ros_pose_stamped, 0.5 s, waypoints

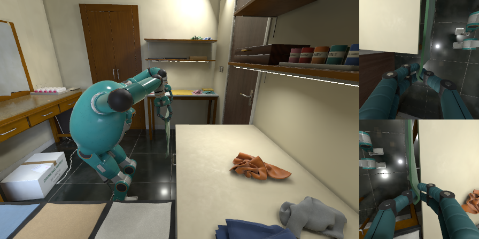R 428 -197 998, 23 8 -97, 97 0 23, 0, tips 0 -11 147, 12 5 147, -12 5 147. L 430 196 997, 23 -8 -97, -97 0 -23, 0, tips 0 6 147, 12 -7 148, -12 -4 147. Base. Camera 473 -1125 1347, 3 93 -36, 100 -3 1
right_pose: {position: {x: 0.4284, y: -0.1971, z: 0.9978}, orientation: {x: 0.698, y: 0.705, z: 0.112, w: 0.053}}
right_gripper: {position: 0.0000}
right_thumb: {thumb_x: 0.0000, thumb_y: -0.0109, thumb_z: 0.1468}
right_index: {index_x: 0.0115, index_y: 0.0047, index_z: 0.1468}
right_middle: {middle_x: -0.0115, middle_y: 0.0048, middle_z: 0.1475}
left_pose: {position: {x: 0.4298, y: 0.1962, z: 0.9974}, orientation: {x: -0.699, y: 0.704, z: -0.112, w: 0.055}}
left_gripper: {position: 0.0000}
left_thumb: {thumb_x: 0.0000, thumb_y: 0.0064, thumb_z: 0.1466}
left_index: {index_x: 0.0115, index_y: -0.0072, index_z: 0.1476}
left_middle: {middle_x: -0.0115, middle_y: -0.0045, middle_z: 0.1471}
base: {forward: 0.0000, left: 0.0000, turn_left: 0.000}

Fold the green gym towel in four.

right_pose: {position: {x: 0.4324, y: -0.1980, z: 0.9404}, orientation: {x: 0.701, y: 0.707, z: 0.090, w: 0.030}}
right_thumb: {thumb_x: 0.0000, thumb_y: 0.0216, thumb_z: 0.1261}
right_index: {index_x: 0.0115, index_y: -0.0191, index_z: 0.1338}
right_middle: {middle_x: -0.0115, middle_y: -0.0195, middle_z: 0.1332}
left_pose: {position: {x: 0.4335, y: 0.1982, z: 0.9400}, orientation: {x: -0.703, y: 0.705, z: -0.088, w: 0.031}}
left_thumb: {thumb_x: 0.0000, thumb_y: -0.0098, thumb_z: 0.1379}
left_index: {index_x: 0.0115, index_y: 0.0065, index_z: 0.1415}
left_middle: {middle_x: -0.0115, middle_y: 0.0078, middle_z: 0.1412}
base: {forward: 0.0001, left: -0.0001, turn_left: 0.000}
